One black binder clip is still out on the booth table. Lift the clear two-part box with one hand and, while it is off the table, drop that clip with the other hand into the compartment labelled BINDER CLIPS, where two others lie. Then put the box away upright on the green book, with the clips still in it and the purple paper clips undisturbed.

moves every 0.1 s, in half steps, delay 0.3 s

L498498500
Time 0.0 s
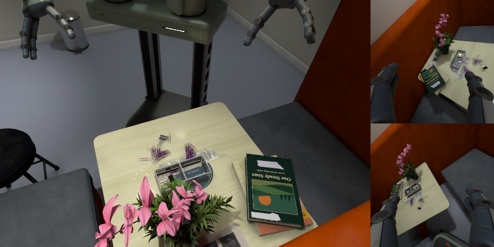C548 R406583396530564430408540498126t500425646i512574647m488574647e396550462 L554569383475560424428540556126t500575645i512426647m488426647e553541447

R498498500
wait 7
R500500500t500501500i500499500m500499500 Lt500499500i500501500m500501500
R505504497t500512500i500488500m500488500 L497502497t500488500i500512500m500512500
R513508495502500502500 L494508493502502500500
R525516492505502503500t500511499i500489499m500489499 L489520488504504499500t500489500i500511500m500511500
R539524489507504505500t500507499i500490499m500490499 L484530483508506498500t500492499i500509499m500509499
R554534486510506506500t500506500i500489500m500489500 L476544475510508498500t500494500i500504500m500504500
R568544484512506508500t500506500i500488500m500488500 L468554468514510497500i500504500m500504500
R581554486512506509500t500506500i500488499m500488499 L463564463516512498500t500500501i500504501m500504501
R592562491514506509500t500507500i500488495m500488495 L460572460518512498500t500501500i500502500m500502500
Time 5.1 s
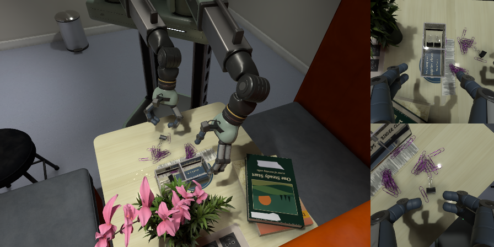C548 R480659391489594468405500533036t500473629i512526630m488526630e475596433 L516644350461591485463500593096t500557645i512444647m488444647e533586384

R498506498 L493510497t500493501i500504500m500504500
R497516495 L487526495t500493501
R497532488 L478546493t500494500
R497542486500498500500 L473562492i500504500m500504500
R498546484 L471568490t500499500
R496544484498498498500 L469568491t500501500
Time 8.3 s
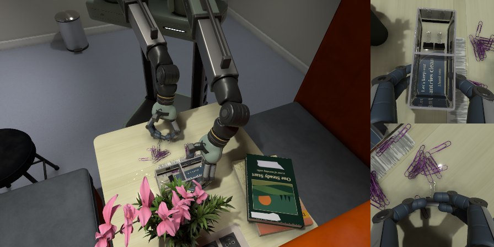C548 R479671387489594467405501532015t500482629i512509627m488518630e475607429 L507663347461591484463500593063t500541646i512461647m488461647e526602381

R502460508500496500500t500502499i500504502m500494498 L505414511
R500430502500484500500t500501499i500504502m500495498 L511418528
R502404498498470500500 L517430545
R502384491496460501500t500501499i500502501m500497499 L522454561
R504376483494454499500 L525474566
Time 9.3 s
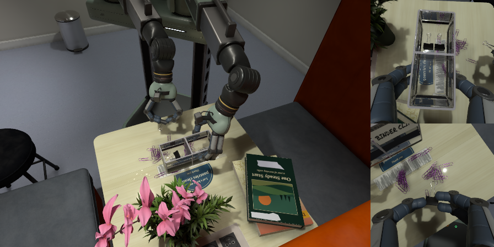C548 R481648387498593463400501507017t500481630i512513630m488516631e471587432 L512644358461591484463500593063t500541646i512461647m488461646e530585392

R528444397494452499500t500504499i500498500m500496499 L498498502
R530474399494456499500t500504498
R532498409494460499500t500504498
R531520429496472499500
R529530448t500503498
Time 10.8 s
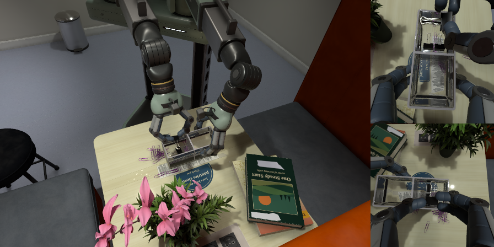C548 R493634356519591462411500455017t500480630i512513630m488516631e472577403 L513644361461591484463500593063t500541646i512461647m488461646e530585395

Rt500498500i500502500m500502500
Rt500495500i500505500m500505500
Rt500489500i500512501m500511500
Rt500492500i500512501
hold
Ri500505500
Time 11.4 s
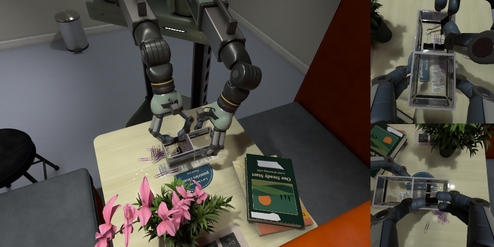C548 R493634356519591462411500455020t500479630i512515630m488518631e472577403 L513644361461591484463500593063t500541646i512461647m488461646e530585395

R497494505
R490486510
R478472521 L503494503
R461454538 L510492506
R446444549 L519490512500494500500
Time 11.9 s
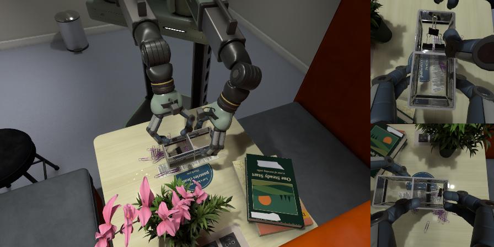C548 R493634356519591462411500455039t500471630i512527631m488528631e472577403 L513644361461591484463500593063t500541646i512461647m488461646e530585395

R433442558 L530488516500486500500
R424444562 L543484517500476500500
R418450564 L557482516498466500500
R416456562 L568482511498460500500
R417464558 L577482503498454500500
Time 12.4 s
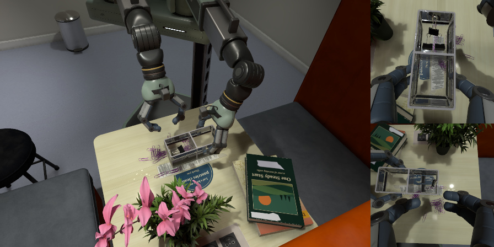C548 R485626363519591462411500455040t500471630i512527631m488528631e465571410 L516643362461591483461500592063t500541646i512461647m488461646e532584396

R427472549 L579484496500452500500
R445480537 L581486488500452500500
R466486522 L580488484498452500500
R482492510 L581492477498452500500
L578494474498450500500
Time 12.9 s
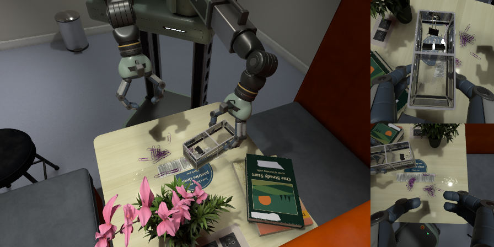C548 R469618375519591462411500455040t500471630i512527631m488528631e451564422 L529640364467590473437500578063t500541646i512461647m488461646e540582403

L577498468498450500500
L574500465498450500500
R498500502 L574504463498452500500
L569508462500452500500
L565512461500454500500
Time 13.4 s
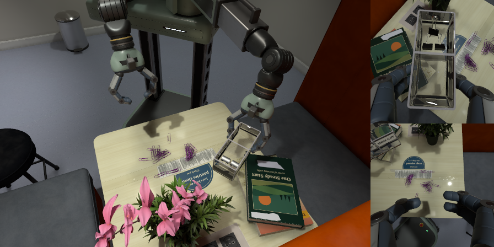C548 R465617378519591462411500455040t500471630i512527631m488528631e448563425 L545639359477590463415500553063t500541646i512461647m488461646e548581404

L557518462500458500500
R498498500 L550522466498462500500
L542528470498470500500
L537536473
L528542477
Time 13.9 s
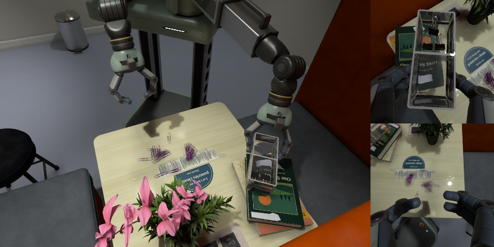C548 R465617378519591462411500455040t500471630i512527631m488528631e448563425 L560641351490590458403500523063t500541646i512461647m488461646e554583399

L519542483
L510534490
L503524495
L502514498
hold
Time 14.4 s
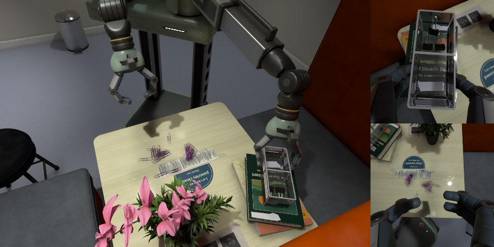C548 R465617378519591462411500455040t500471630i512527631m488528631e448563425 L567649346495590456401499510063t500541646i512461647m488461646e559590394

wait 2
Lt500484498i500512499m500513499
Lt500495500i500504500m500504500
Lt500501500i500499500m500499500
Lt500503500i500497500m500497500
Lt500504500i500495500m500495500
Lt500512500i500486500m500487500
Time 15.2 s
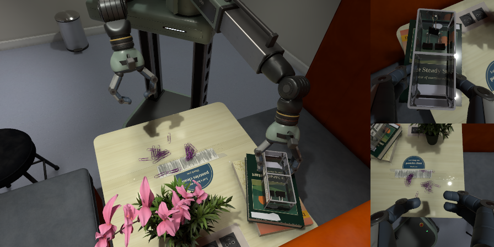C548 R465617378519591462411500455040t500471630i512527631m488528631e448563425 L568652345495590456401500510064t500542646i512461647m488461646e559593394

Li500489500m500489500
Lt500506500
hold
hold
L498496502
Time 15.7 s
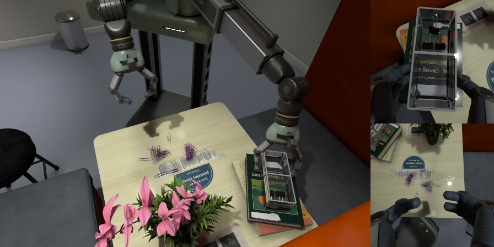C548 R465617378519591462411500455040t500471630i512527631m488528631e448563425 L568653345495590456401500510085t500552646i512450647m488450647e559593394

L499488504
L498476511
L499456521
L499440533
L497420550
L495410567
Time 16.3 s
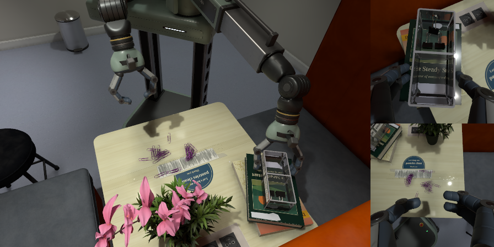C548 R465617378519591462411500455040t500471630i512527631m488528631e448563425 L568651346495590456401500510088t500553646i512448647m488448647e559592394

L490404582
L484410594
L477424598
L475440596
L477460579
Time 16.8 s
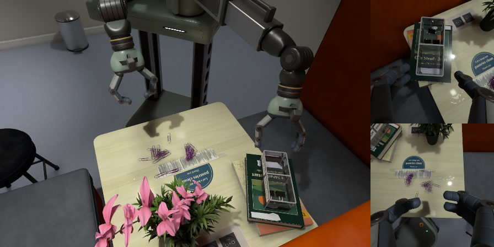C548 R465617378519591462411500455040t500471630i512527631m488528631e448563425 L567635357495590456401500510088t500553646i512448647m488448647e558580404

L480474558
L487486532
hold
hold
hold
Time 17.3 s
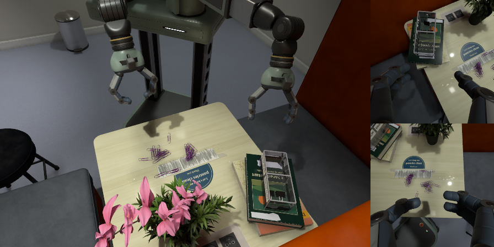C548 R465617378519591462411500455040t500471630i512527631m488528631e448563425 L563626373495590456401500510088t500553646i512448647m488448647e553571421

hold
hold
hold
hold
hold
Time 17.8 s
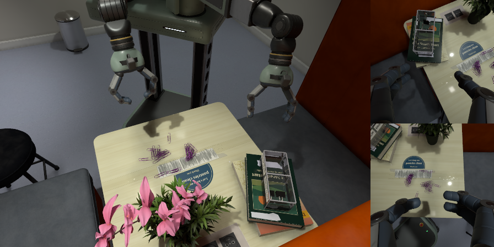C548 R465617378519591462411500455040t500471630i512527631m488528631e448563425 L562625374495590456401500510088t500553646i512448647m488448647e552570423

hold
hold
hold
hold
hold
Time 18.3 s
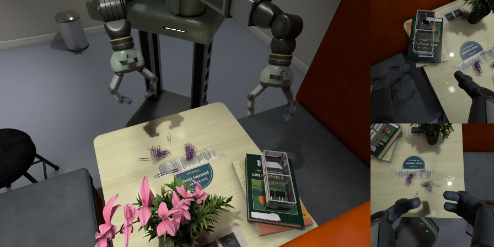C548 R465617378519591462411500455040t500471630i512527631m488528631e448563425 L562625374495590456401500510088t500553646i512448647m488448647e552570423

done
